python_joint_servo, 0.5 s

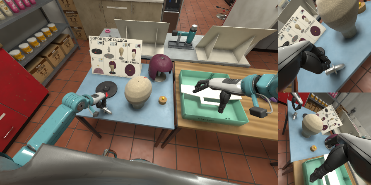R joints 41 64 -39 129 69 -68 9, 400 -217 326, 0 0 -100, 71 70 0, 96, tips 15 -12 123, 21 106 124, 4 106 125. L joints -5 29 -7 114 22 -62 8, 400 281 119, 0 0 -100, -99 17 0, 0, tips 14 -42 123, 22 -51 126, 4 -50 125. Torso joints 403. Base. Head 10 54. Camera 111 13 710, 58 10 -81, 17 -98 0
right.servo_j([0.723, 1.109, -0.675, 2.253, 1.203, -1.185, 0.163])
right.gripper.move(0.096)
right.move_thumb(0.015, -0.012, 0.123)
right.move_index(0.021, 0.106, 0.124)
right.move_middle(0.004, 0.106, 0.125)
left.servo_j([-0.093, 0.500, -0.118, 1.982, 0.390, -1.087, 0.138])
left.gripper.move(0.000)
left.move_thumb(0.014, -0.042, 0.123)
left.move_index(0.022, -0.051, 0.126)
left.move_middle(0.004, -0.050, 0.125)
torso.move(0.403)
base.move(0.000, 0.000, 0.000)
head.move(0.176, 0.941)

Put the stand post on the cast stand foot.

left.servo_j([-0.083, 0.474, -0.170, 1.993, 0.247, -1.104, 0.140])
left.gripper.move(0.036)
left.move_thumb(0.013, -0.017, 0.124)
left.move_index(0.022, -0.074, 0.127)
left.move_middle(0.004, -0.072, 0.126)
